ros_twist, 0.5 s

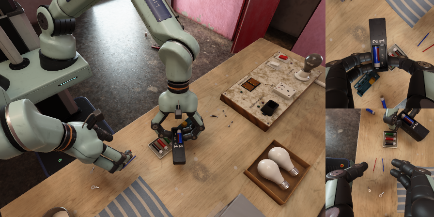R 692 104 110, 0 49 -87, 100 0 0, 62, tips 0 -43 176, 15 41 178, -15 41 178. L 771 285 72, 26 -19 -95, -64 -77 -2, 31, tips 0 28 158, 15 -26 159, -15 -26 159. Camera 984 43 625, -47 40 -78, 65 76 0

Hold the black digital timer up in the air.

right_twist: {linear: {x: 0.000, y: 0.000, z: 0.000}, angular: {x: 0.00, y: 0.00, z: 0.00}}
right_gripper: {position: 0.062}
right_thumb: {thumb_x: 0.000, thumb_y: 0.000, thumb_z: 0.000}
right_index: {index_x: 0.000, index_y: 0.000, index_z: 0.000}
right_middle: {middle_x: 0.000, middle_y: 0.000, middle_z: 0.000}
left_twist: {linear: {x: -0.116, y: -0.029, z: 0.021}, angular: {x: 0.04, y: 0.03, z: -1.29}}
left_gripper: {position: 0.017}
left_thumb: {thumb_x: 0.000, thumb_y: 0.000, thumb_z: 0.000}
left_index: {index_x: 0.000, index_y: 0.000, index_z: 0.000}
left_middle: {middle_x: 0.000, middle_y: 0.000, middle_z: 0.000}
